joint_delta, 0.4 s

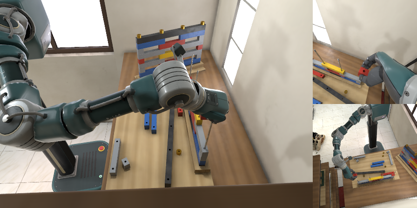R joints 54 67 -33 75 86 -67 14, 612 -429 332, 7 41 -91, 99 -14 1, 17, tips 15 30 124, 23 62 125, 7 61 126, -10 42 56, -22 42 51. Torso joints 769. Base. Camera 417 -797 743, 11 71 -70, 99 -17 -2

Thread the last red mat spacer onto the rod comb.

R543445489425470488466485t501516495i499493498m499492496r500500500l500500500 B500500500
